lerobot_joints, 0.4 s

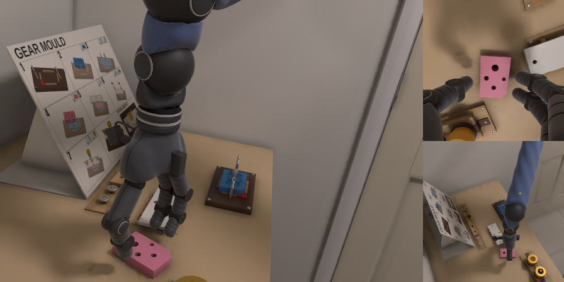R joints 103 21 -121 102 -62 6 -100, 743 -50 869, 0 0 -100, 0 -100 0, 66, tips 0 -45 177, 15 43 178, -15 43 178. Torso joints 718. Base. Camera 438 355 1243, 44 -81 -38, -84 -53 16
{"j1.pos": 103.2, "j2.pos": 20.5, "j3.pos": -121.4, "j4.pos": 101.8, "j5.pos": -61.8, "j6.pos": 6.4, "j7.pos": -100.3, "grip.pos": 43, "thumb_x.pos": 0.0, "thumb_y.pos": -44.9, "thumb_z.pos": 176.5, "index_x.pos": 15.2, "index_y.pos": 43.5, "index_z.pos": 178.3, "middle_x.pos": -15.2, "middle_y.pos": 43.1, "middle_z.pos": 178.0, "t1.pos": 717.8, "forward.pos": 0.0, "left.pos": 0.0, "turn_left.pos": 0.0}

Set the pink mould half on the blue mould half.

{"j1.pos": 102.8, "j2.pos": 20.6, "j3.pos": -121.5, "j4.pos": 101.7, "j5.pos": -61.4, "j6.pos": 6.0, "j7.pos": -100.2, "grip.pos": 43, "thumb_x.pos": 0.0, "thumb_y.pos": -45.1, "thumb_z.pos": 176.6, "index_x.pos": 15.2, "index_y.pos": 43.9, "index_z.pos": 178.3, "middle_x.pos": -15.2, "middle_y.pos": 43.5, "middle_z.pos": 178.0, "t1.pos": 718.7, "forward.pos": 0.0, "left.pos": 0.0, "turn_left.pos": 0.0}
